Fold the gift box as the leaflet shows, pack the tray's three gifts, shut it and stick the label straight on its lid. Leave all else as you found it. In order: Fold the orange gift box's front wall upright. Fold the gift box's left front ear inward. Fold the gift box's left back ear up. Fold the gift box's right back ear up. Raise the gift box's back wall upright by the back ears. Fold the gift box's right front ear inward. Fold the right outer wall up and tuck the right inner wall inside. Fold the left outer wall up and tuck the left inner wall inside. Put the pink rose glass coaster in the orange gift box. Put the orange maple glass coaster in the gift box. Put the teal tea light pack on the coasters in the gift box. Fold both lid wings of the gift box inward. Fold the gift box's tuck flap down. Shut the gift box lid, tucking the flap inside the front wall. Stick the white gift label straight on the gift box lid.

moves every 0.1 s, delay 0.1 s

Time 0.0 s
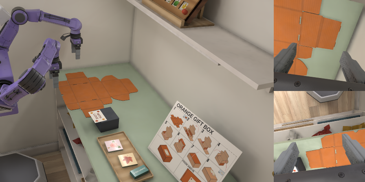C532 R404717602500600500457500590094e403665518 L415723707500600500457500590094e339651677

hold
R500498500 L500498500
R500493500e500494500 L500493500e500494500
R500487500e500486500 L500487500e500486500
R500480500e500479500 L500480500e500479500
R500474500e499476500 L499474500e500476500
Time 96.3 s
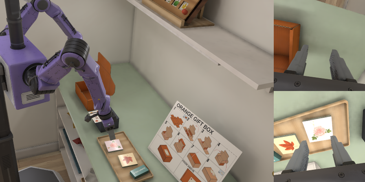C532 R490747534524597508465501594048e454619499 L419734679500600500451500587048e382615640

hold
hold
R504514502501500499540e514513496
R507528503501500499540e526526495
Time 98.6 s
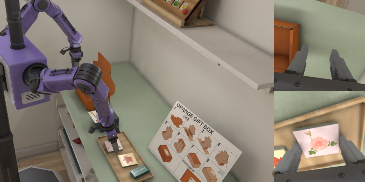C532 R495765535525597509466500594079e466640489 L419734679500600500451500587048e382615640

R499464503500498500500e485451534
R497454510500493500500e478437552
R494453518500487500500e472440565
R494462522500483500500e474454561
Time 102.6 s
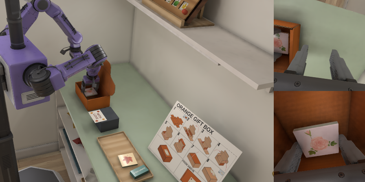C532 R446763654487597522412500452079e463658576 L420734679500600500451500587048e382615640

R501510500
hold
hold
R501500499500500500514
hold
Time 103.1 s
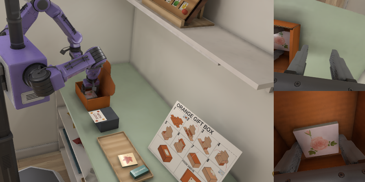C532 R446766654487597523412500452079e463660577 L419734679500600500451500587048e382615640

R500500500
hold
R500498500
R500482499
R499461499
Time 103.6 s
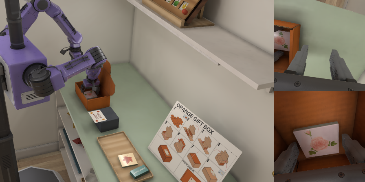C532 R446765654487597523412500452093e463659576 L419734679500600500451500587048e382615640

R499446497e503464484
R501443493500502500500e504463479
R509454479500507500500e507463472
R519470464500513500500e508463466
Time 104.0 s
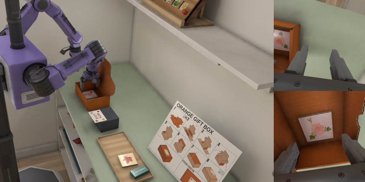C532 R447746652488596523412501453093e465645569 L419734679500600500451500587048e382615640

R526485451499517500500e508465462
R529494447500519501500
R530498445500520501500
R530499445499520500500
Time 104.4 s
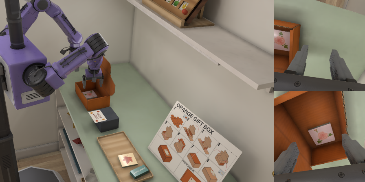C532 R455741634493596526404501473093e466632555 L419734679500600500451500587048e382615641

R530499445499519500500
R530500445499519500500
R529500444499520500500e495481466
R528500443499520500500e493482467
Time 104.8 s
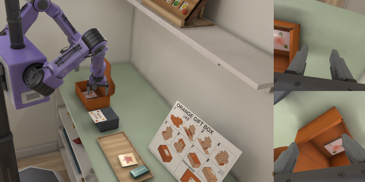C532 R466740614500596527400500498093e464623542 L419734679500600500451500587048e382615641

R526500442500520500500
R525500442500520500500
R524501442499520500500
R524501442499520500500
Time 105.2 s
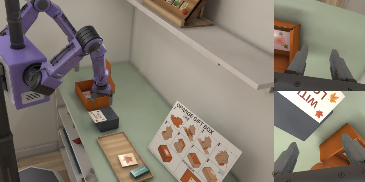C532 R475740592506596526403500523093e460617531 L419734679500600500451500587048e382615641

R525501442499520500500
R525500442499520500500
R525501442499520500500
R525501442499520500500
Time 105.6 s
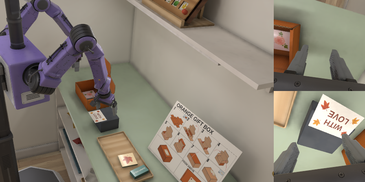C532 R483740571512596524412500547093e455614520 L419734679500600500451500587048e382615641

R526503442499520500500
R526504443499520500500e496504468
R527507443499520500500e498506470
R528508443499520500500
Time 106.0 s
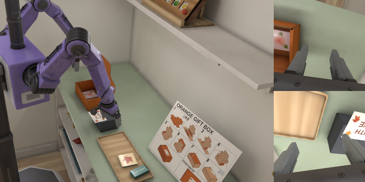C532 R491741550517596520426499568093e453615508 L419734679500600500451500587048e382615641

R529508442499520499500
R528508443499520499500
R528508444499519500500
R527508446499519500500e502510483
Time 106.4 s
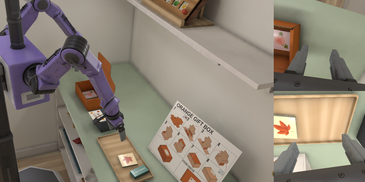C532 R501744529522596515445499584093e453619498 L419734679500600500451500587048e382615641

R524507451499517500500e504508491
R520506458499515500500e505505497
R513503473499509500500e503504498
hold
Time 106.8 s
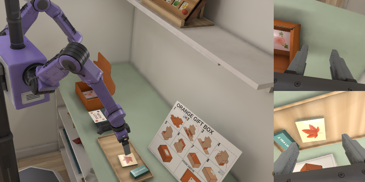C532 R509747511524597510464499593093e454622494 L420734679500600500451500587048e382615641

hold
hold
R500500500
R501502500
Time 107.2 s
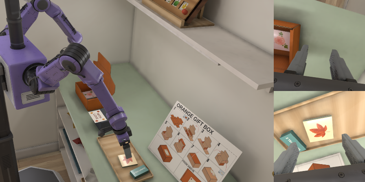C532 R509747510524597509466500594093e454622494 L419734679500600500451500587048e382615640

R503513501
R506526503
R508536504
R509538505
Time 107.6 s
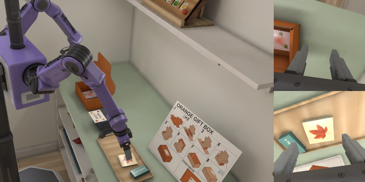C532 R511753510524597509465500594093e461627496 L419734679500600500451500587048e382615640

R508533504
R506525503
R503514501500501499500
hold
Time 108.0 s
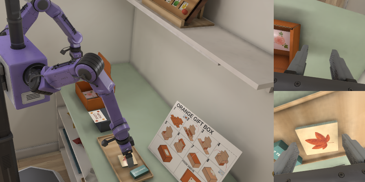C532 R514765511524597509466500594093e468635500 L420734679500600500451500587048e382615640

hold
hold
hold
R500500500500500500460
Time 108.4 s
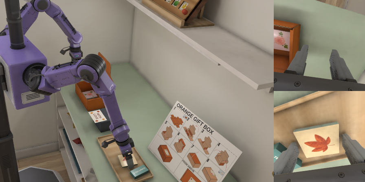C532 R514766511525597509466500594093e469635500 L419734679500600500451500587048e382615640

R500500500500500500460
R500500501500500500460
R500500500500500500490
R500500500500500500490
R500500500500500500490
R500498500
R500483501500499500500
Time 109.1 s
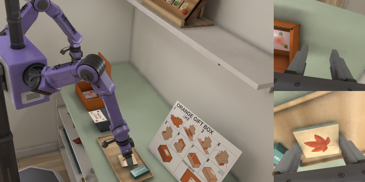C532 R514765512525597509466500594079e469635500 L419734679500600500451500587048e382615640

R499465503500498500500
R493457513500493500500
R485459525500487500500
R480470535500482500500
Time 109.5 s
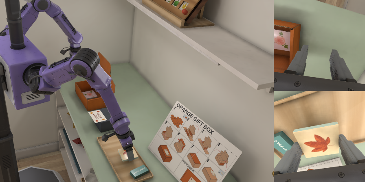C532 R512752516524597511459500591079e460625498 L419734679500600500451500587048e382615640

R479479539500479500500
R479486541500478500500
R478487541500478500500
R478486541500478500500
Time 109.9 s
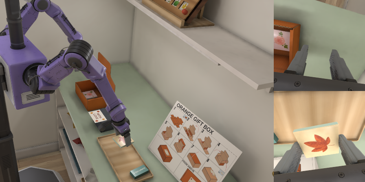C532 R505746531520597516436501576079e456620501 L420734679500600500451500587048e382615640

R477486541500478500500e495497497
R477487541501478501500e497499496
R478488541501478501500e499500498
R478491542501478500500e503501504
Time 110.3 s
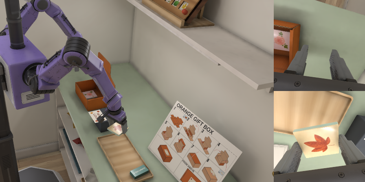C532 R497741547514597522417500555079e455618501 L419734679500600500451500587048e382615640

R478494543500478500500e507503507
R478497543500478500500
R478499543500478500500
R478501543501478500500
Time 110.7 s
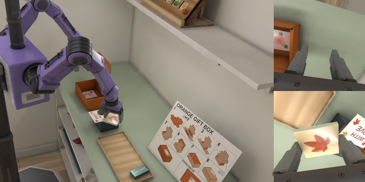C532 R489739563508597524404501529079e458620506 L419734679500600500451500587048e382615640

R478501543501478500500
R478501543501478500500
R478500543500478500500
R478500543500479501500
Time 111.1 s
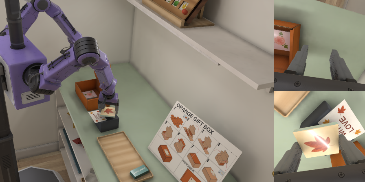C532 R481740579501597526400501501079e464623514 L419734679500600500451500587048e382615640

R478500543500479501500e517515522
R479501543501479500500e516516524
R479501543501478500500
R477501545501478500500
